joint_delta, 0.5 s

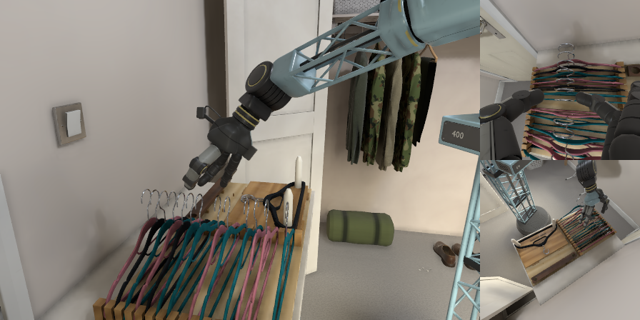R joints -42 70 -72 107 115 50 42, 865 -93 255, 62 -8 -78, -46 -84 -27, 55, tips 0 -40 163, 30 124 157, 0 38 165, -30 125 157. Torso joints 635. Base. Camera 948 653 541, -23 -93 -30, -97 25 -1

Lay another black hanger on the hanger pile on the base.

R534535523455525493501494t500502498i500499500m500496497r500499501 T499 B500500500
